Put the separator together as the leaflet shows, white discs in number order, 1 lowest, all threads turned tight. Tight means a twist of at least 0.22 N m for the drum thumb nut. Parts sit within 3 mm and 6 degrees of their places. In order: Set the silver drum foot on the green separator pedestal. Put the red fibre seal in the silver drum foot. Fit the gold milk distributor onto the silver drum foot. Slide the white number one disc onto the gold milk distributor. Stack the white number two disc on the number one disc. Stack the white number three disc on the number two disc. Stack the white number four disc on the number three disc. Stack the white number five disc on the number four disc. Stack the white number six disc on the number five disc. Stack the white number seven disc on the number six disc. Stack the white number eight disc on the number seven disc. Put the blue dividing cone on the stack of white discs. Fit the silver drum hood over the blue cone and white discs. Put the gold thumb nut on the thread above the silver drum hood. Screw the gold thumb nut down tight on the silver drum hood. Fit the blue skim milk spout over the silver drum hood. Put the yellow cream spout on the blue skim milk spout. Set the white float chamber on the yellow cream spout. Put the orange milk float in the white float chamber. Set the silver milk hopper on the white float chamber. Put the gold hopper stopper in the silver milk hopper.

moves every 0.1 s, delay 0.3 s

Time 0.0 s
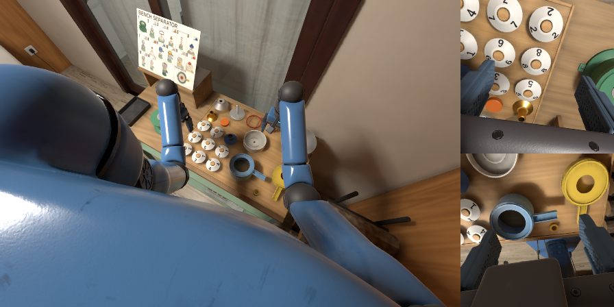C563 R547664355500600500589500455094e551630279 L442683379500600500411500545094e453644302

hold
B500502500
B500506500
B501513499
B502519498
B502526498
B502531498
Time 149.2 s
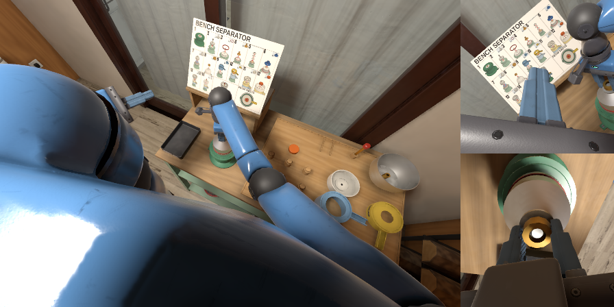C563 R491673358500600500490500401032e525617286 L443599349571521567540567437000e443648281

R500498500501520500500
hold
hold
hold
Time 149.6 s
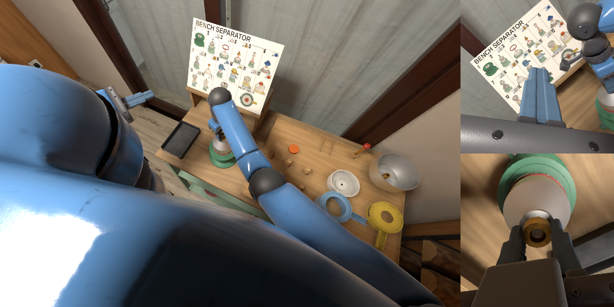C563 R491673358500600500424500434032e525618286 L443599349571521567540567437000e443648281

hold
R500497500
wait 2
R500497501500500500510
R500497501500500500508
hold
R500497500
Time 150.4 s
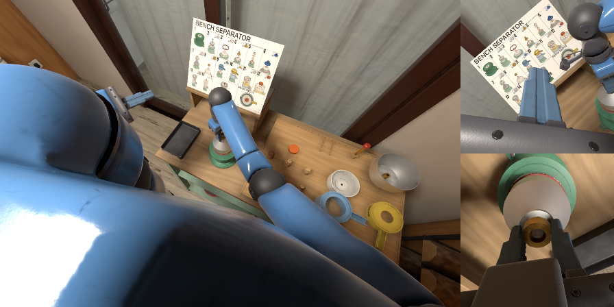C563 R491673358500600500422500438032e525618286 L443599349571521567540567437000e443648281

hold
hold
R500500499500488499500
R500500499500466499500
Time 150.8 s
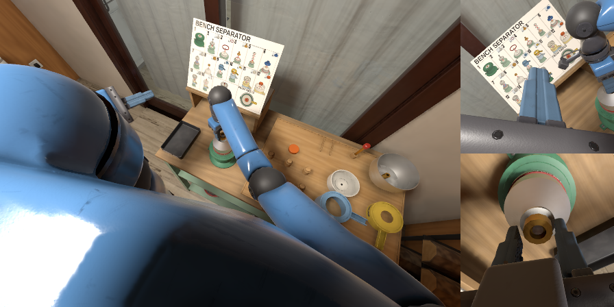C563 R491672359500600500422500438040e524617286 L443599349571521567539567437000e443648281

R500500500500451500500
R500500500500446500500
R500499500500445500500
R500499500499446500500
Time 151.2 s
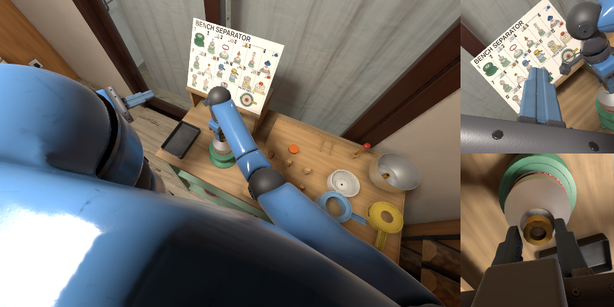C563 R491672359501600500447501415040e524617286 L443599349571521567540567437000e443648281

R500500500499446500500
R500500500500446500500
R500500499500446500500
R500499499500446500500
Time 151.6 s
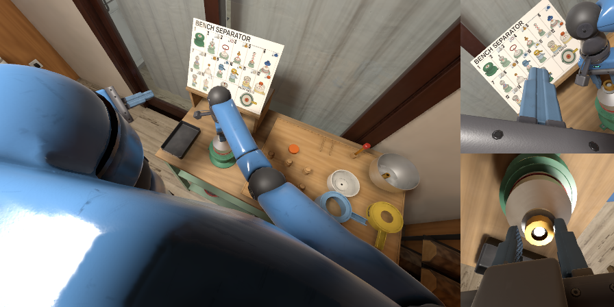C563 R491672359500600500526500403040e524617286 L443599349571521567540567437000e443648281

R500499500500446500500
R500500500500446500500
R500500500500445500500
R500500500500445500500
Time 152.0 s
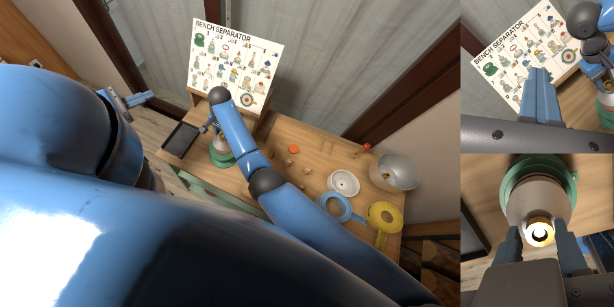C563 R491672359500600500588500453040e524617286 L443599349571521567540567437000e443648281

R501499500500446499500
R501499500500446499500
R500499500500446500500
R500500500499446500500
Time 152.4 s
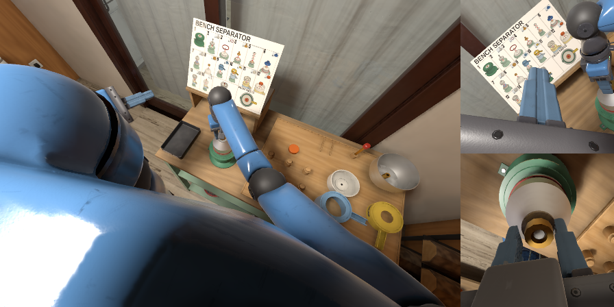C563 R491672359500600500594500533040e524618286 L443599349571521567540567437000e443648281

R500500499500446500500
R500499500500446500500
R500500499500446499500
R500499500500446500500
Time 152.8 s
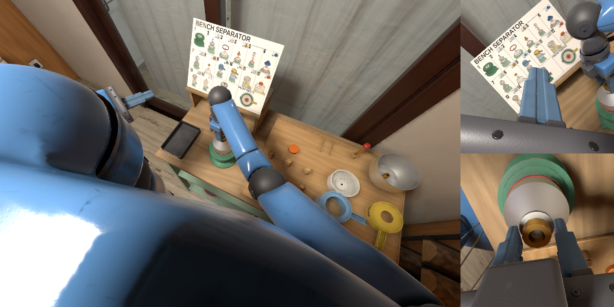C563 R491672359500600500540500592040e524617286 L443599349571521567540567437000e443648281

R500500500500445500500
R500499500500445500500
R500500499500446500500
R500500500500446500500
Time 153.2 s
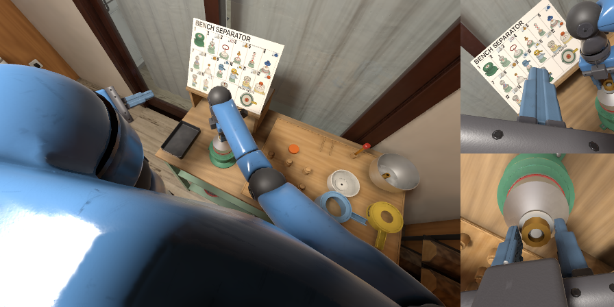C563 R491672359500600500460500592040e524617286 L443599349571521567540567437000e443648281

R500499500500446500500
R500499500500446500500
R500500500500458500500
R500500500500480500500
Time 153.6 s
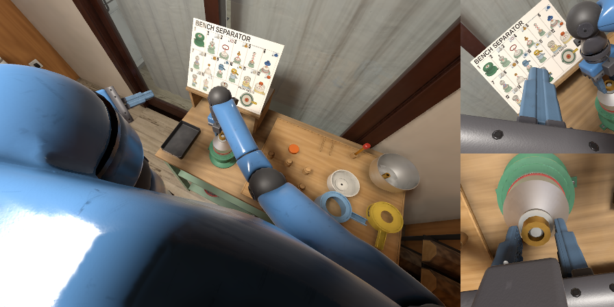C563 R491672359500600500406500533040e524617286 L443599349571521567540567437000e443648281

hold
hold
R500500500500500500460
hold
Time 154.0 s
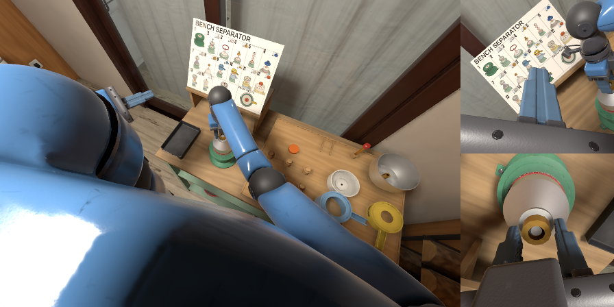C563 R491672359500600500401500485040e524617286 L443599349571521567540567437000e443648281

hold
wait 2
R500499499
R500499499500512500500
R500499499500534500500
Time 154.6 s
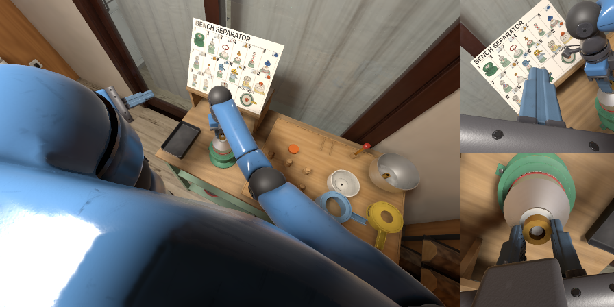C563 R491672359500600500401500485032e524617286 L443599349571521567539567437000e443648281

R499499499500549500500
R499500499500554500500
R499500499500554500500
R499500500500554500500
